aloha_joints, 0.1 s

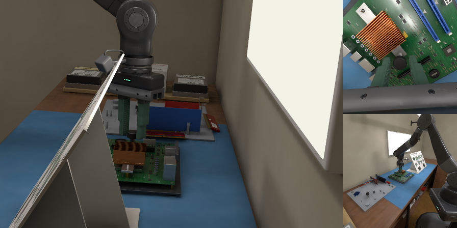R joints 36 44 79 -1 56 122, 457 -379 838, 0 -2 -100, -38 93 -2, 32. Torso joints 379. Base. Camera -111 -1315 1171, 56 79 -26, 83 -56 7
[0.636, 0.777, 1.375, -0.017, 0.973, 2.125, 0.29, 0.379, 0.000, 0.000, 0.000]

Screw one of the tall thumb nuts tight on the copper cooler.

[0.638, 0.777, 1.373, -0.010, 0.977, 1.604, 0.29, 0.379, 0.000, 0.000, 0.000]
